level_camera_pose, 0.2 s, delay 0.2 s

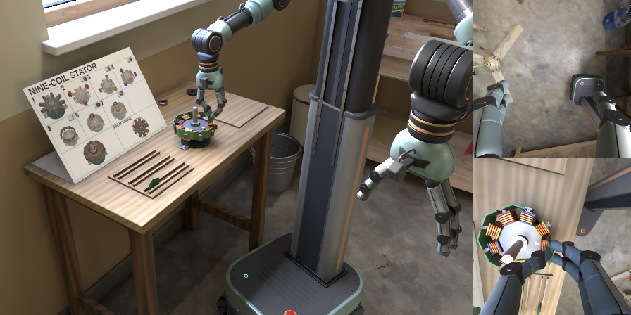R -53 714 1358, 8 100 -3, 94 -9 -34, 0, tips 0 -7 145, 12 5 146, -12 5 146. L 272 459 556, 0 100 0, -65 0 76, 126, tips 0 75 145, 12 -74 147, -12 -74 147. Base. Camera 835, 2 54 84, 100 -4 0
R487678589508600497594491466000t500500500i500500500m500500500 L568615389500600500435500576126t500500500i500500500m500500500 B500500500

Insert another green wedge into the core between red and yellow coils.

R490682592509600498598491481000t500513493i500490495m500490495
